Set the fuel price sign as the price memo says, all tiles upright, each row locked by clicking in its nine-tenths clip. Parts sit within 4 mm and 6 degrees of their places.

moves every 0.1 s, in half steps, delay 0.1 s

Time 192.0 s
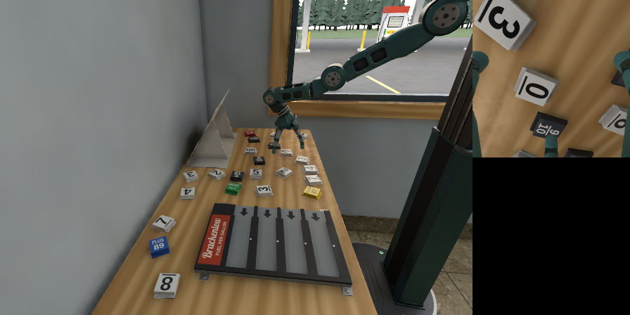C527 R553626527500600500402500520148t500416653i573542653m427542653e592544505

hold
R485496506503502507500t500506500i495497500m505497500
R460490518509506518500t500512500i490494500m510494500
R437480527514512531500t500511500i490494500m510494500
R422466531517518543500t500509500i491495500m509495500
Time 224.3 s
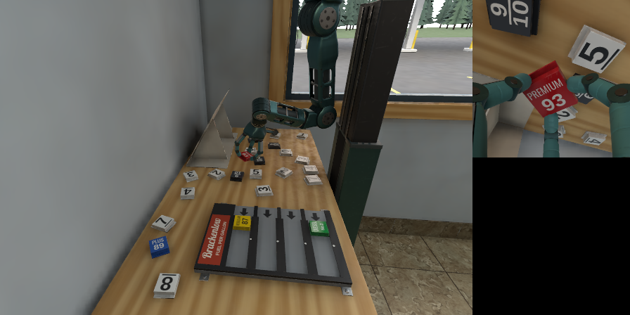C527 R508622490471596501484496401050t500465652i525515651m469518652e582579498

R516484388496440520500i492496498m515487494
R524480409495434533500m515487494
R530482443503430539500m515487494
R530492503523428528500m515487494
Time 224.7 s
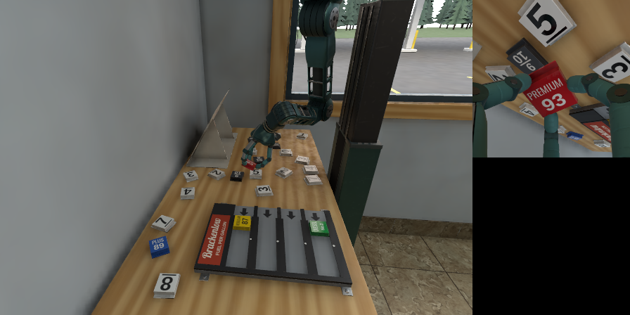C527 R513618471455588485533501406050t500465652i525515651m469518652e584575516

R529504539538428514500m515487494
R538514522540426488500m515487494
R548520479537424470500m514487494
R545522434529424466500m514487494
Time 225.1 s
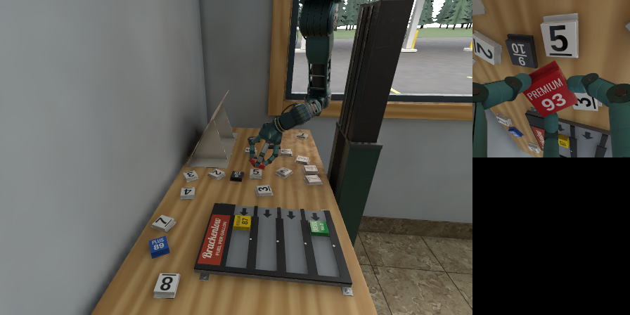C527 R520620475464592487574520436050t500465652i525515651m469518652e587570528

R540518404522426468500t500513496m514487494
R536514391518432476500m515487494
R536510386514438483500m514487494
R536508386513444488500m514487494
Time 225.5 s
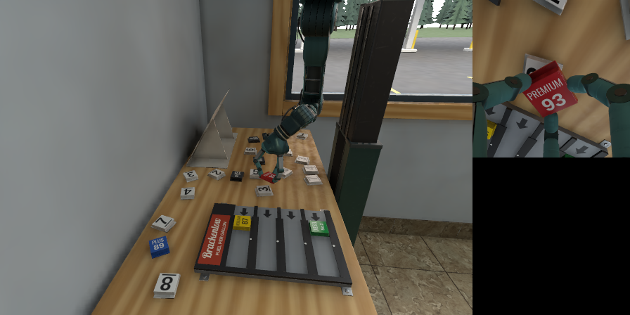C527 R531624451492599492599508493050t500465652i525515651m469518652e574577516

R538506384512448490500m514487494
R537508382508450493500i493496497m514487494
R534514391506456494500m514487494
R526524421505468496500m514487494
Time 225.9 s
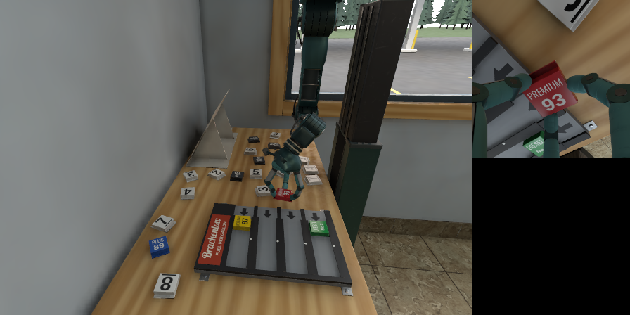C527 R539626426499600499595501531050t500465652i525515651m469518652e567581496

R516528451501480498500i493496498m514487494
R506516479499490498500m514487494
R501504498m514487494
R501500502m514487494
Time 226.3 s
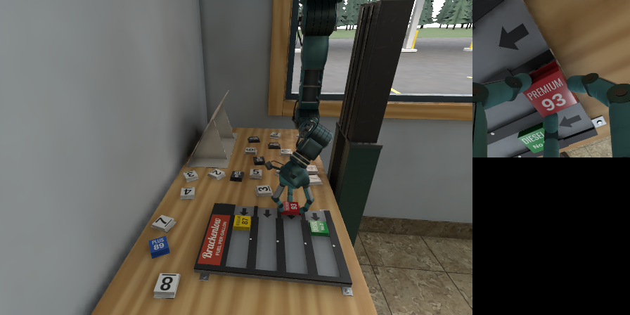C527 R541630419500600500592500540050t500465652i525515651m469518652e566581491

Rm514487494
R500502500m514487494
R500512500m514486494
R500518500m514486494
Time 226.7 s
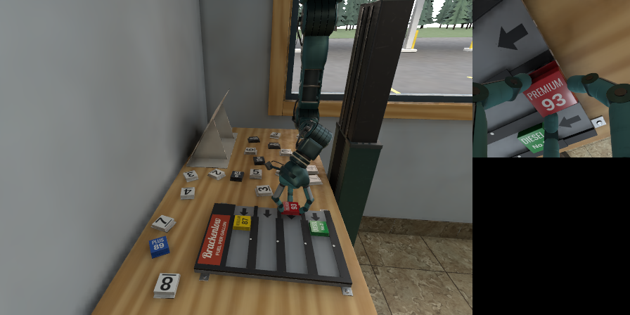C527 R541631420500600500592500540050t500465652i525515651m469518652e566581492

R502516501m514486494
R504510501501500502500i494496498m514486494
R506506500m514486494
R506502498m514486494
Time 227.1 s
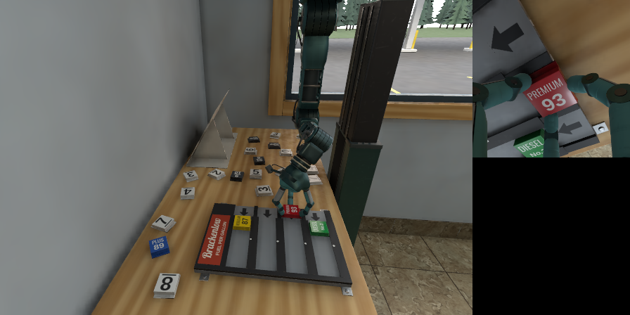C527 R542634420499600500592501540050t500465652i525515651m469518652e566581492

Rm514486494
Rm513487494
Rm513486494
Rm513486494
Rt500509498i496498499m509491497
R501500498t500502500i499499500m502498500
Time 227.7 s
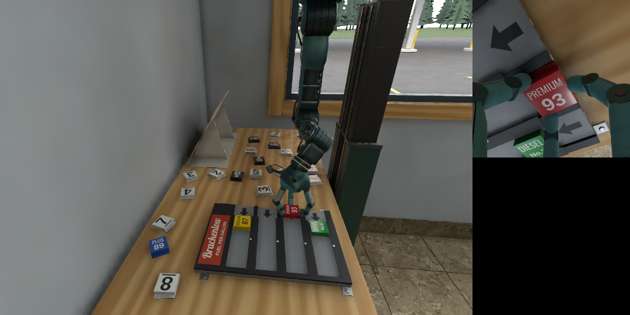C527 R542634420499600500592501540050t500465652i526515651m469518652e566581492

R501500496t500499500i501500500m499500500
R500500494t500499500i501501500m499501500
R498500494t500499500i502501500m498501500
R498500494t500499500i502501500m498501500
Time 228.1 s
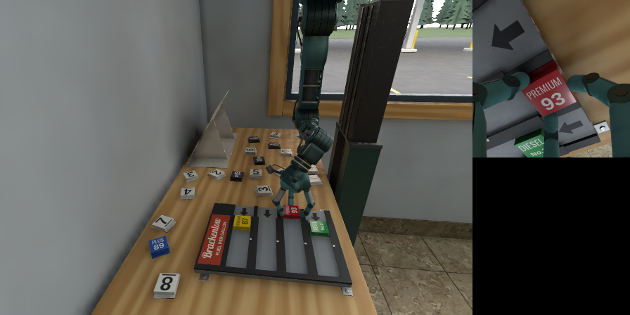C527 R542634419499600500592501540053t500462653i527515652m468518652e566581491

R498500492496500499500t500495499i508504500m495503500
R496496480484502501500t500494499i508505500m494503500
R496494466478502503500t500496500m497502500
R494494447484500501500t500500501i504502500
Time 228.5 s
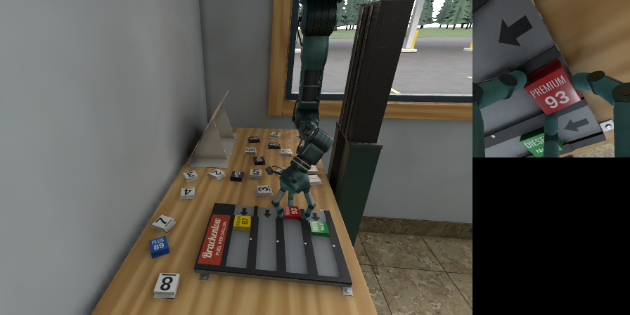C527 R541634416499600495592503539064t500458652i533519652m464521652e566581492

R493498435
R491500436t500501500
R492500448
R496500472
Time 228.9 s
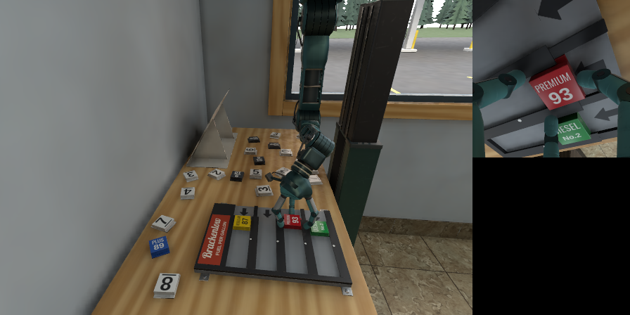C527 R540633403499599488592506539068t500458653i536521652m463521652e565581483

R500498494
hold
hold
hold
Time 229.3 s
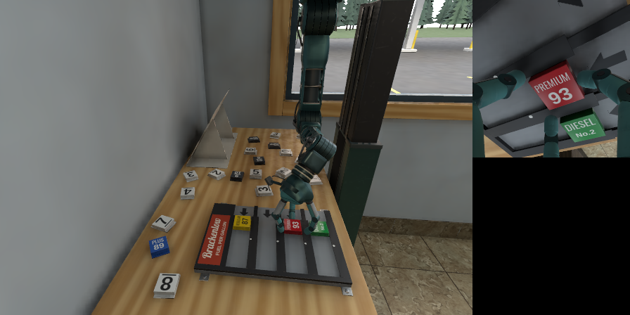C527 R540633400499599488592506539068t500458652i536521652m463521652e564580479

R488480508500508500500t500498500i502501500m499500500
R474460523502516499500t500493500i506504500m494503500
R451462544503532495500t500488500i511506500m490506500
R428474566502546493500t500487500i511507500m489507500
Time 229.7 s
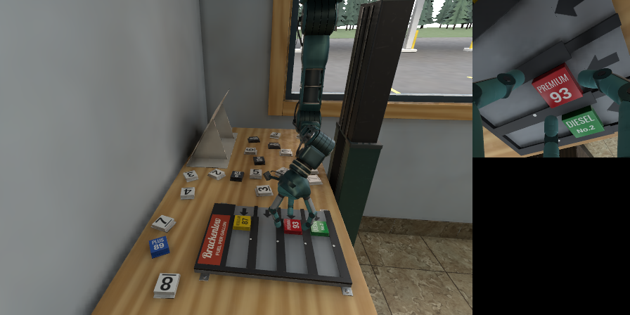C527 R537628402498599488594506533072t500455652i538522652m462522652e564580480

R417488576503552495500
R413500577503556495500t500496500i504502500
R413504577505556494500
R413504577505556496500
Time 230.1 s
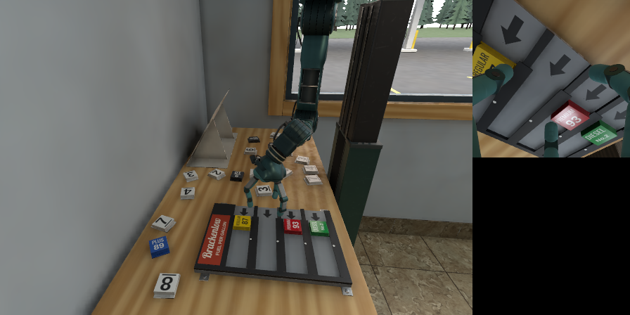C527 R520625418499599489600500496097t500443652i549528652m451528652e562580483

R412502575505556496500
R412502575505556496500
R413502577503556497500
R413502577503556497500
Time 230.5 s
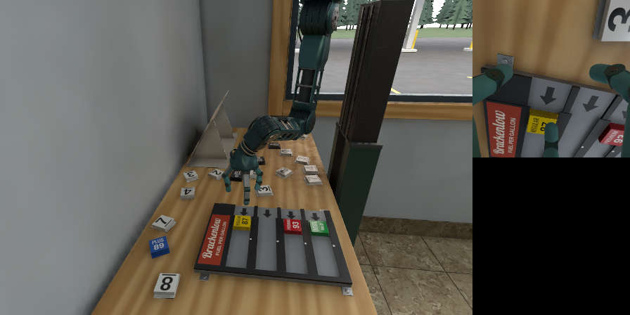C527 R498626437500600493587496450097t500443653i549528652m451528652e556580481

R413502577506556498500
R412500575506556498500
R412500575506556498500
R413500577506554498500
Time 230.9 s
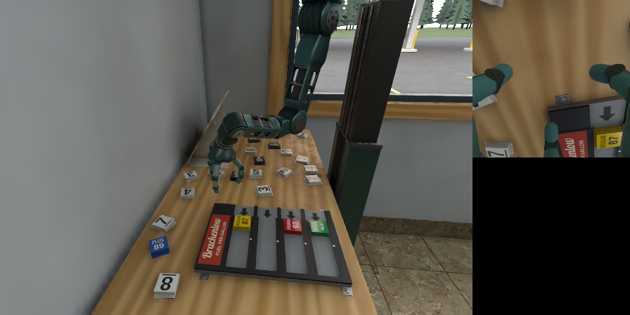C527 R479626454500600495558496419097t500443653i549528652m451529652e542577477

R411500578504554499500
R413500577504556499500
R413504577504556499500
R418508573504552501500
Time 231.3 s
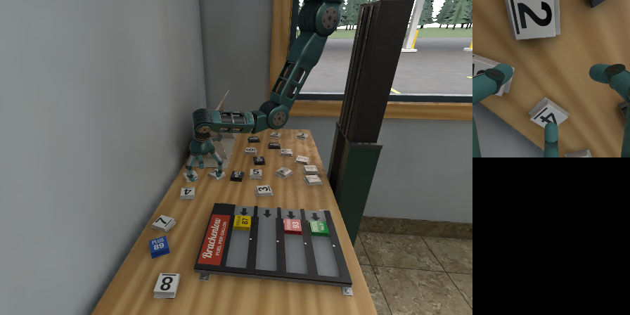C527 R460627471500600497519497402097t500443653i549528652m451529652e522568477

R436516557504540501500
R457522536504528501500
R480516517502514501500
hold
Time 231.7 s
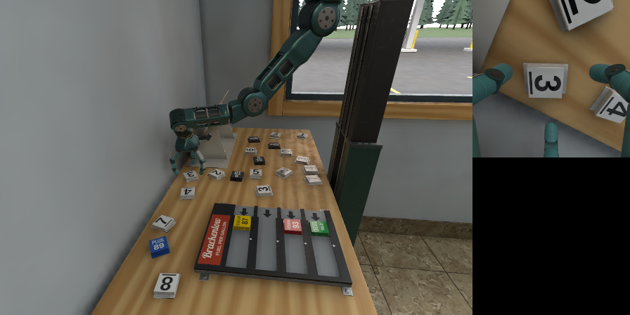C527 R447630482500600500492500400097t500443653i549528652m451529652e508558478

hold
hold
R501516498t500503500i497498500m503498500
R503532497499498498500t500509500i492496500m508495500
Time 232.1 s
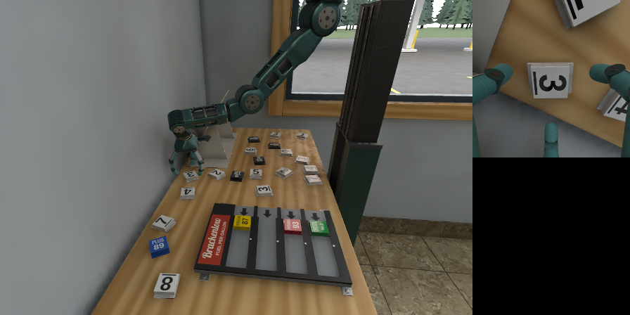C527 R447631482500600500491500400097t500443653i549528652m451528652e508557478

R501530498t500512500i489494500m511494500
R499520498t500511500i489494500m511494500
R500508500t500512500i490494500m510494500
Rt500512500i490494500m510494500
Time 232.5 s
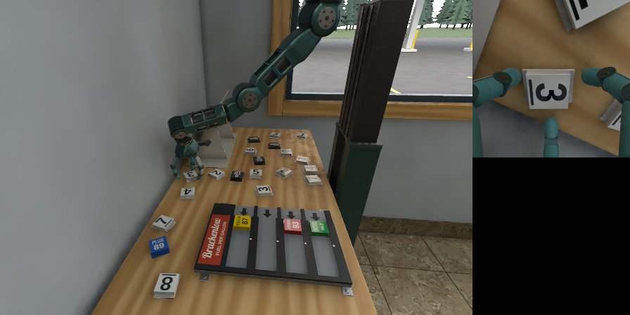C527 R448637481501600500492500400072t500456653i538522652m462522652e506555478

Rt500512500i490494500m510494500
Rt500512500i490494500m510494500
Rt500502499i499499500m504498500
Rt500506497i493496497m504498498
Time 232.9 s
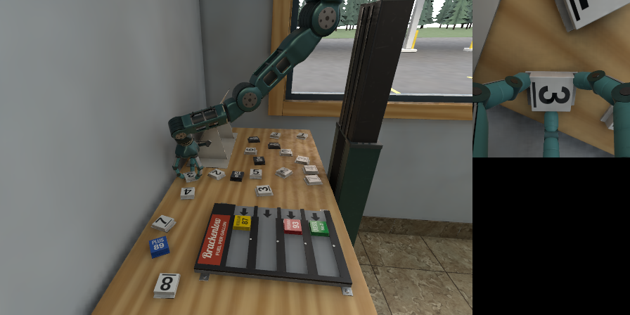C527 R448636482500600500492500400054t500465654i532518653m471517653e506555478

Rt500510496i486492495m509495496
Rt500514496i483490494m513493495
R499496498501500502500
R504472493500506506500t500513496
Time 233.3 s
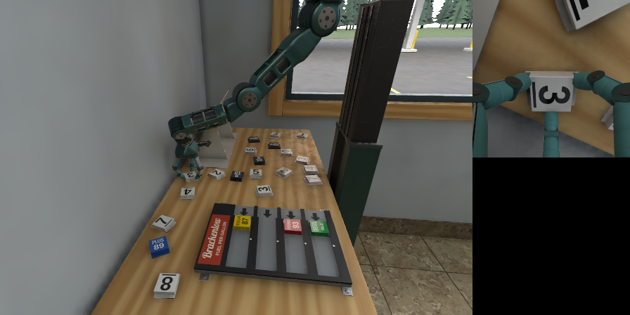C527 R448636481500600500492500400052t500465652i531518652m473516652e507556478

R509448483498512513500i484490494
R517446468493524525500i484490494m511494496
R527452452488534535500
R533458444483540541500
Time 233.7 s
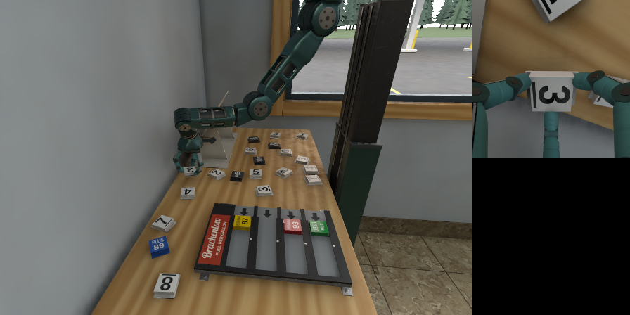C527 R451625475482598497476492403051t500465652i531518652m473516652e520567478

R540470433468550545500
R551482422452558548500
R562488416442562535500
R568492414434562518500
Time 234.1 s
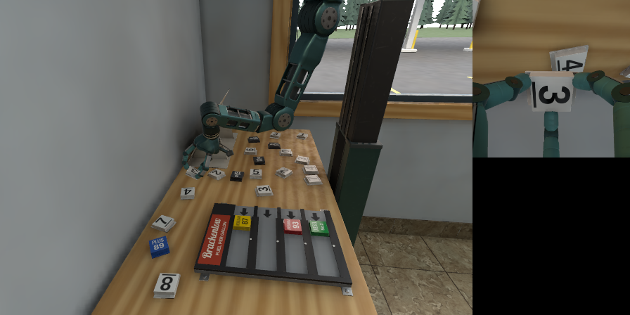C527 R461620458447583483448453429051t500465652i531518652m473516652e541577481

R570496416432562498500
R576500420431560479500i484490494
R579502423437560465500i484489494
R581502429445560452500i485489494
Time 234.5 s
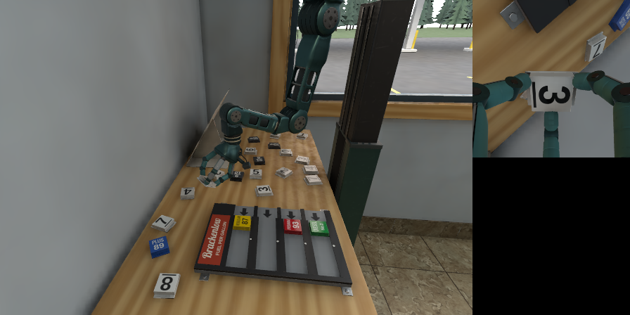C527 R475619442443577471424437481051t500465652i531518652m473516652e551579484

R580504434461564441500i485489494
R580510440478566434500i485489494
R574520448499566429500i485489494
R564530455518562430500i485489494
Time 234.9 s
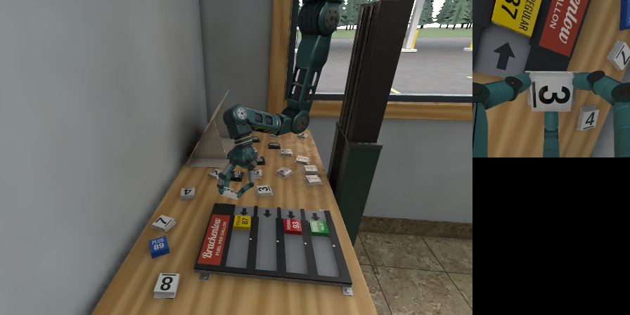C527 R495622427471593479410482540051t500465652i531518652m473516652e550579481

R547538469527544444500i485489494
R528540483526524463500i485489494
R515524493517510480500i485489494
Ri485489494
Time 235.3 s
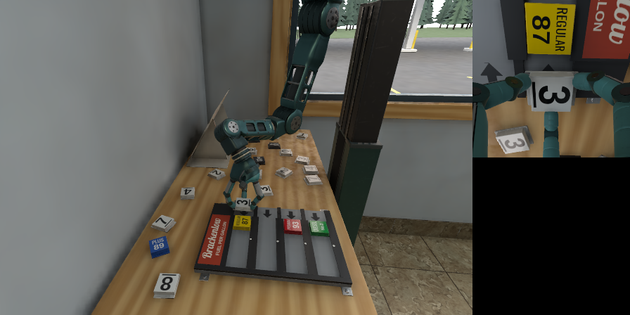C527 R503630423498600500419498559051t500465652i531518652m473516652e542576473

Ri485489494
Ri485489494
R501502502i485488494
R498512501498500499500i485488494m511494496
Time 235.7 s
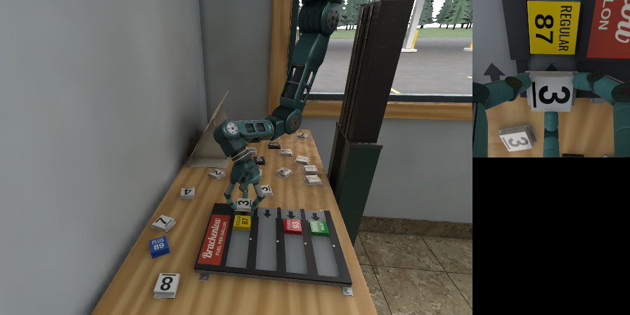C527 R503630424499600500419499558051t500465652i531518652m473516652e542576473

R496520501i485488494m511494496
R499518502i485488494m511494496
R502512501i485488494m511494496
R506508500i486488495m511495496
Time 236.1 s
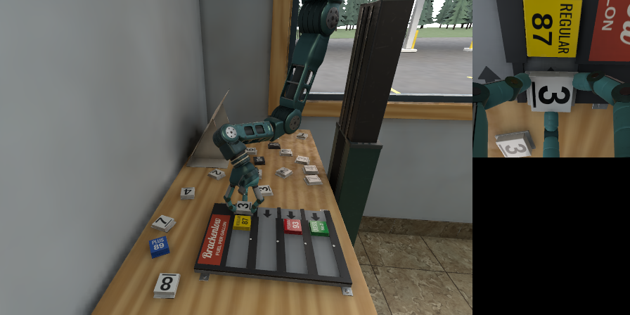C527 R503633424499600499419500559051t500465652i531518652m473516652e542576474

R506502498i486488495m511495496
Ri486488495
R504502499499500498500i486488494m511495496
Ri486488494m511495496
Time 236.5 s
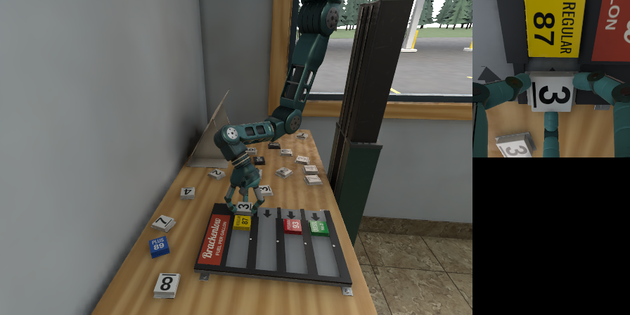C527 R503634424500600499419500559051t500466652i531518652m473516651e543576474

Ri486488494m511495496
Rt500510497i489491496m508496497
R503500497t500503499i496497499m503499499
Rt500499500i500500501m499500500
R501500496t500499500i501500500
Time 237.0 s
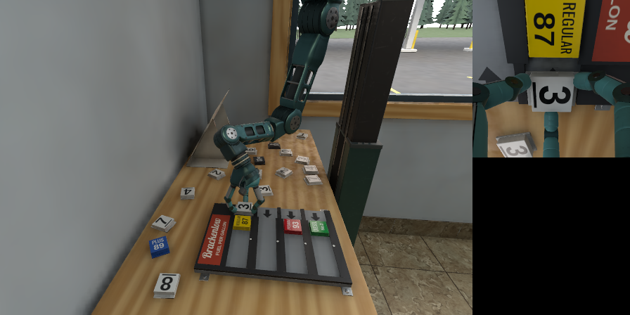C527 R503634424500600499419500559053t500465652i532519652m472516651e543576474

R500500494t500498500i501501500m499501500
R498500494t500497500i501501500m498501500
R498500494498500501500t500494500i504502500m493504500
R495496485488502502500i505503500m493504501
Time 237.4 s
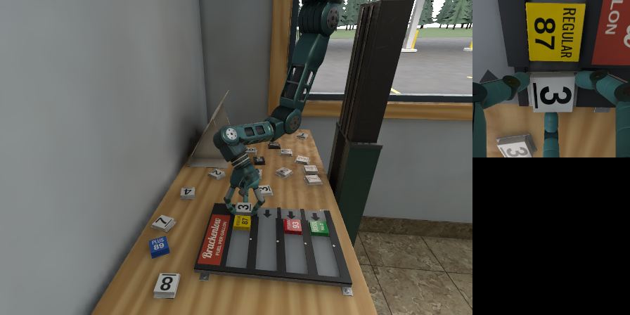C527 R503634422500600498419501559060t500461652i535520653m469518652e542576473

R494494473478504503500i503502500
R492496454484502501500i501500500
R492500440494500500500i499499500
R493500435
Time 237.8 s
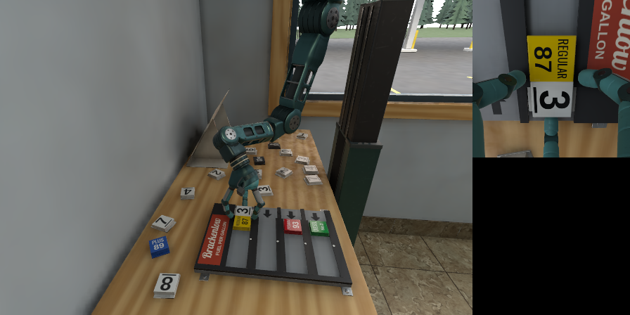C527 R502633413499599488420506560068t500458652i538522652m463521653e540574471

R493500444
R496498466
R499498490
hold
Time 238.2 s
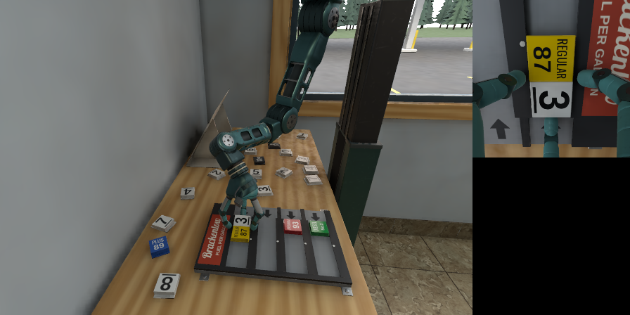C527 R501633405499599488420506560068t500458652i537521652m463521653e537572466

hold
hold
hold
R490480507500504500500t500494500i504503500m495503500
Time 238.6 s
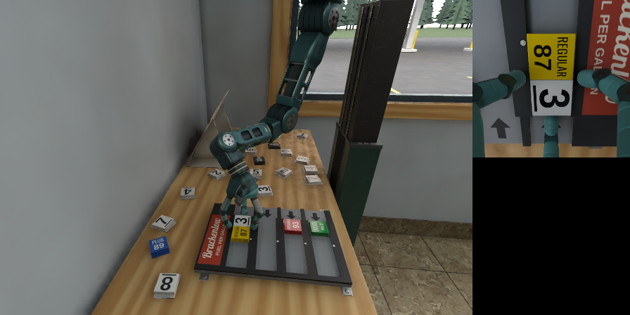C527 R501633405499599488420506560068t500458652i537521652m463521653e537572466

R477460522502512499500t500488500i509505500m490506500
R455462543503522497500t500486500i512507500m488507500
R431476563505532494500
R420490573505538494500
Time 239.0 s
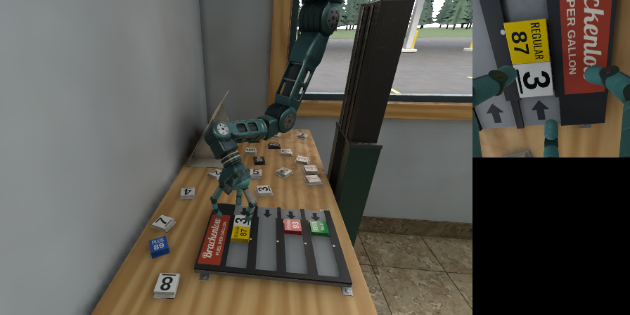C527 R491626414499599490431507572094t500444652i548527653m452527653e534572469

R418500573505538496500
R420504573506538498500
R420502573506538498500
R420502573508538498500
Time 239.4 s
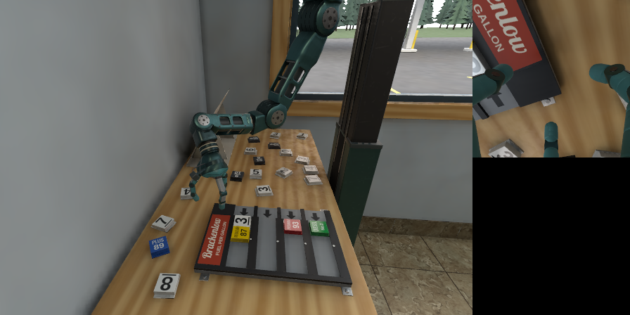C527 R475626428500600493452506587097t500443652i549528652m451528653e529570474

R420504573508540498500
R420506573506540498500
R421510570506536500500
R439518554504528501500
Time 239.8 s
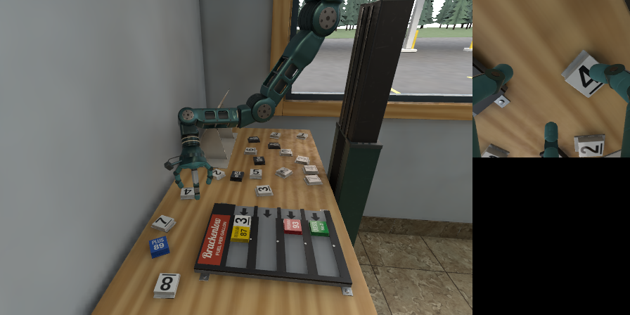C527 R455628446501600498483502599097t500443652i549528652m451528653e516564480

R462522535502518501500
R482514516502508501500
R495504504
hold
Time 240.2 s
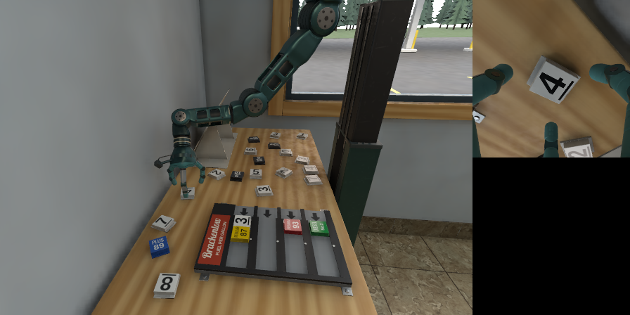C527 R450631451501600500491500600097t500443652i549528652m451528653e512561481

hold
hold
R500518500t500503500i498499500m502499500
R498532501t500509500i493496500m507496500
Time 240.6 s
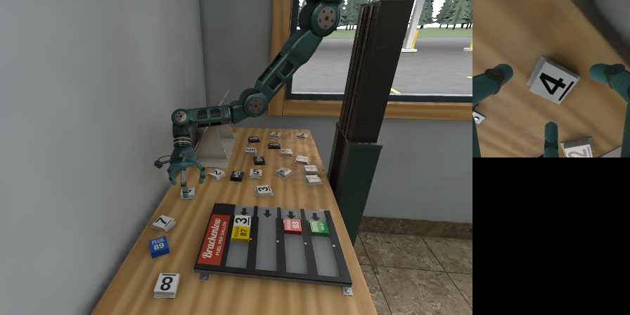C527 R450631451500600500491500600097t500443652i549528652m451528653e512561481

R498528501t500512500i490494500m510494500
R500518500t500512500i490494500m510494500
R500510500t500512500i490494500m510494500
R500502500t500512500i490494500m510494500
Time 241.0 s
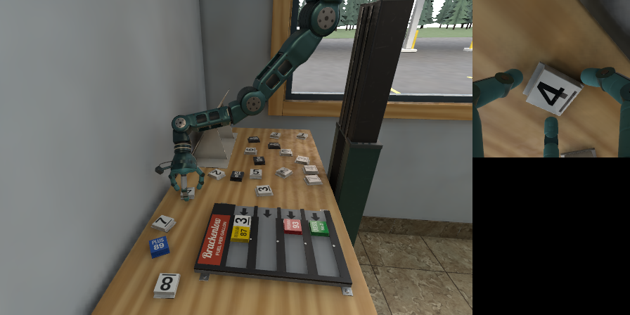C527 R450637451501600500491500600073t500456652i539523653m461523653e510560481

Rt500512500i490494500m511494500
Rt500512500i489494500m511494500
Rt500501500i499499500m502499500
Rt500501498i494497497m506496497
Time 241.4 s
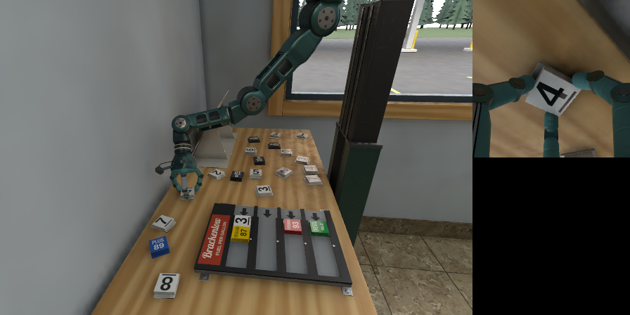C527 R450637451500600500491500600052t500470653i532518654m469518654e510560481

Rt500506497i488493495m512493495
Rt500510496i484491494m516491494
R500496500
R499472496499492504500
